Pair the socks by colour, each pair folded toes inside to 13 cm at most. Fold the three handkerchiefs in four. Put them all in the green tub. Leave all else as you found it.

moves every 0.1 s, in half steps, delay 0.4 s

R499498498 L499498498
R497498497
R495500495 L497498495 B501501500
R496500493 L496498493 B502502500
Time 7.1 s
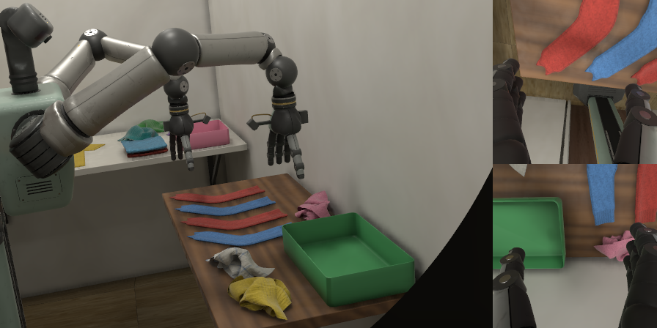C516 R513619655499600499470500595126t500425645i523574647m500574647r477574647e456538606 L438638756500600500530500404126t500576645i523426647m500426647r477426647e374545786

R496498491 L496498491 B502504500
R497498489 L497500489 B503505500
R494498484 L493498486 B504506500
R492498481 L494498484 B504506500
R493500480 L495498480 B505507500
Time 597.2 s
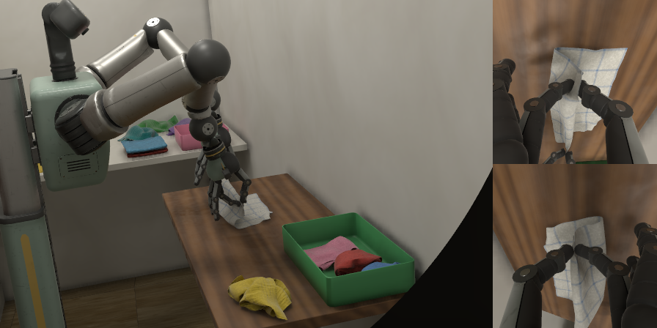C516 R480653694532594510409533476000t500489644i523578645m500507646r477577645e472547627 L468650747507600502596492526000t500507645i523422645m500493649r477412641e424543798

R513510507501500498500 L522518510
R511508507501500498500 L518516509498500501500
R507504506 L509510504
R501500502501500498500 L501502502
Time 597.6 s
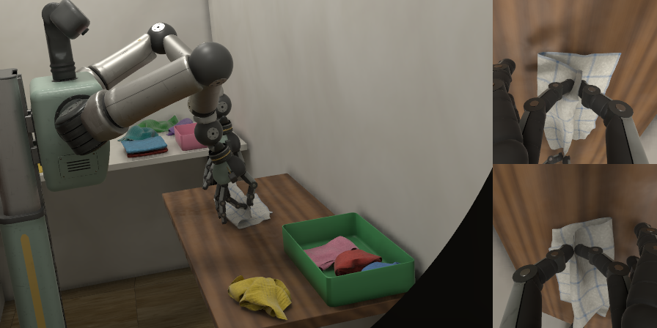C516 R484656696534593511410536476000t500489644i523578645m500507646r477577645e473549629 L474655750504600502596495527000t500507645i523422645m500493649r477412641e427547797

hold
hold
hold
hold
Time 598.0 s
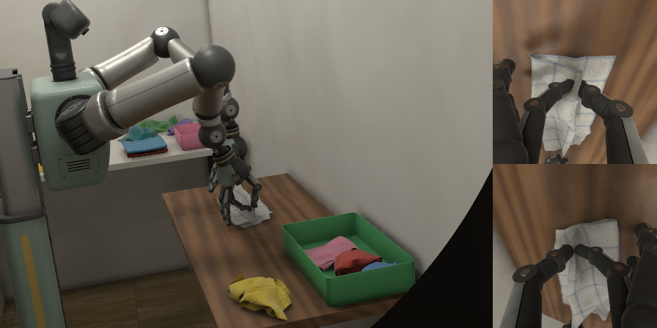C516 R486658697535593511410537476000t500489644i523578645m500507646r477577645e474551630 L477658751503600501596497527000t500507645i523422645m500493649r477412641e428549797

Rr500501500
Rt500506498i500504498m500491496r500505498
Rt500502499i500513493m500497498r500514493
R500496500t500496500i500518489m500505500r500521488
Rt500495500i500515490m500506500r500515490 L500498500
Rt500495501i500512491m500507501r500512491
Rt500498501i500509493m500503501r500504497
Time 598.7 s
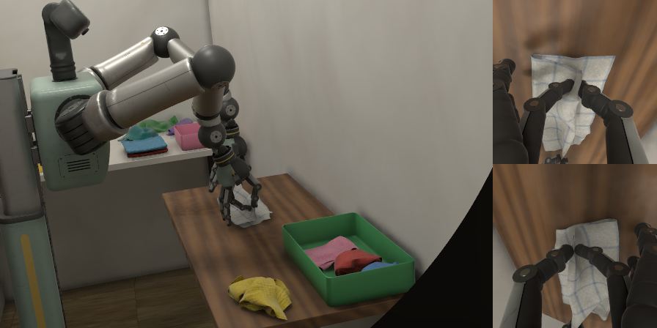C516 R486658697535593511410537476000t500489644i523580644m500507646r477580644e474551630 L477658751504600501596496527000t500507645i523422645m500493649r477412641e428549797

Rt500496500m500504500r500507494 L498500499
R498496499t500499500m500501500r500503497 L500500500
R498494499499500502500t500496500m500504500 L501502502499500502500
R499494502499498502500t500499500m500501500 L503504503
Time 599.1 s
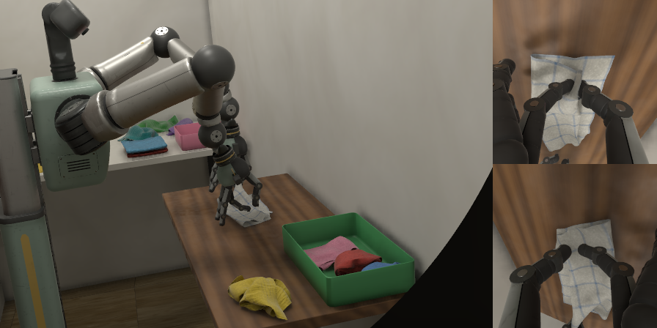C516 R486657697535593511410537476010t500485645i523599632m500513647r477598633e474550629 L477657751504600501596496527000t500507645i523422645m500493649r477412641e428549797

R499492502497496503500t500496500m500504500 L509508504499500502500
R498490499496496507500t500499500m500501500 L515512506499500502500
R500488500496496507500t500496500m500504500 L515516506499500504500
R500486500496496507500t500499500m500501500 L515516506
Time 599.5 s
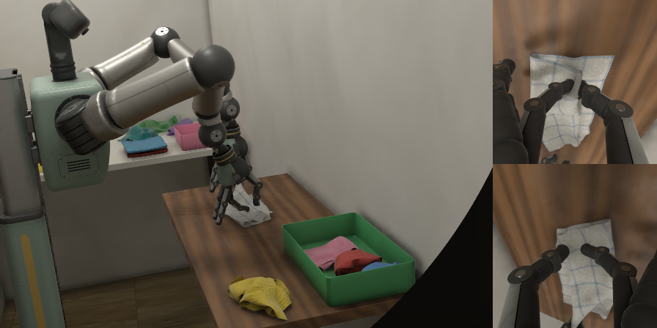C516 R486657697535593511410536476016t500483645i523603629m500516647r477602630e474550629 L478658751503600501596497527000t500508645i523422645m500493649r477412641e429550796

R498482501496496507500t500496500m500504500 L515512506
R498480501498498508500t500499500m500501500 L513512505500500500500
R498480501498496508500t500496500m500504500 L511512505
R498480499496496507500t500495500m500504500 L510510503
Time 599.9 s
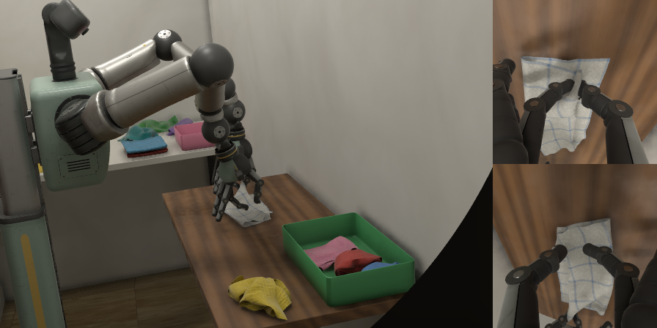C516 R486655697529595509409531471022t500480645i523603629m500519647r477602629e473549628 L481662752500600500596500527000t500508645i523422645m500493649r477412641e431553795

R498484499497498505500m500504500 L506506502
hold
hold
hold
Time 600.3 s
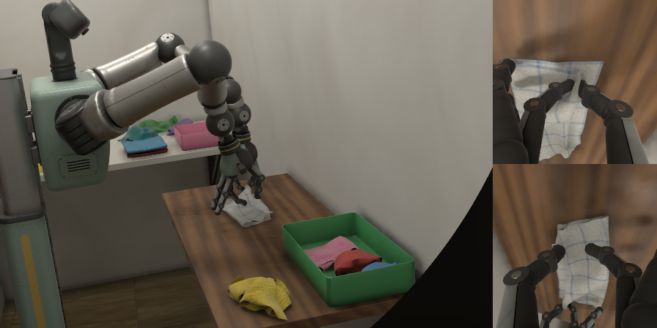C516 R486651697524597508409525469027t500477645i523603629m500522647r477602629e472547627 L484664753500600500596500527000t500508645i523422645m500493649r477412641e432555793

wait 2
R498500499
hold
R498500499
hold
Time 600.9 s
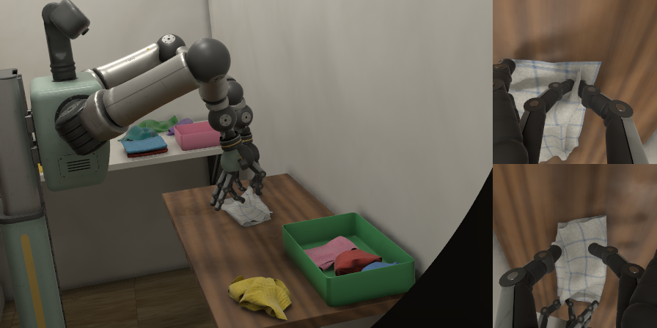C516 R486650697523597507408524468034t500474645i523603629m500525647r477602629e472546627 L485665753500600500596500527000t500508645i523422645m500493649r477412641e432555793

hold
L494492498494500498500
L490486497488500497500
L486480496485500496500
L485478494483500494500
L484476492479500493500e468496545
L480474491479500493500
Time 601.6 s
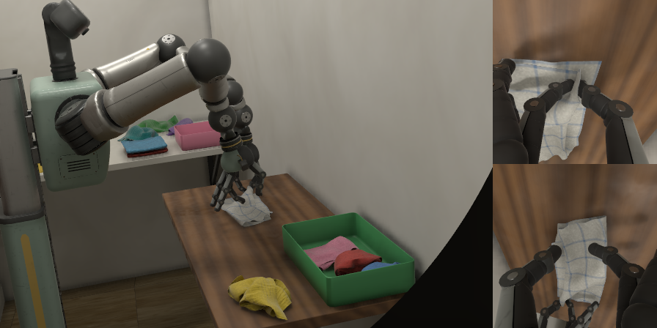C516 R486650697522597507408524468034t500474645i523603629m500525647r477602629e472546627 L484664753501600497596500527000t500508645i523422645m500493649r477412641e431555796

L480474491477500492500
L478476488475500493500
L480478489477502494500
L483480487479502493500
